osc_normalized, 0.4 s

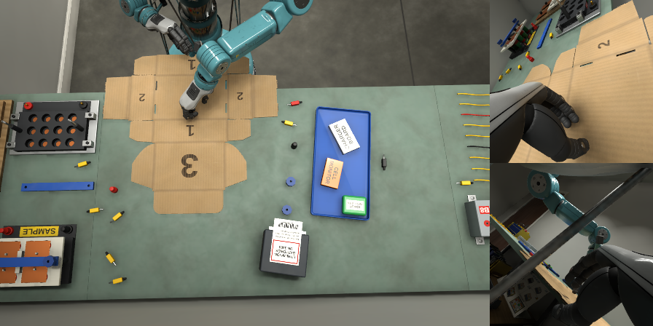R 262 -19 16, 55 54 -64, 45 45 77, 40, tips 15 19 124, 21 74 125, 4 74 125. L 464 26 20, -9 12 -99, -63 76 15, 28, tips 16 -24 124, 21 -66 125, 4 -69 125. Base. Camera 898 159 1007, -24 1 -97, 2 100 0

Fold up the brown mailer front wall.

[0.161, -0.002, -0.038, 0.000, 0.000, 0.000, 0.18, 0.000, 0.000, 0.000, 0.000, 0.000, 0.000, 0.000, 0.000, 0.000, 0.004, 0.000, -0.018, 0.000, 0.000, 0.000, 0.35, 0.000, 0.000, 0.000, 0.005, -0.015, 0.002, 0.003, -0.007, 0.001, 0.000, 0.000, 0.000]
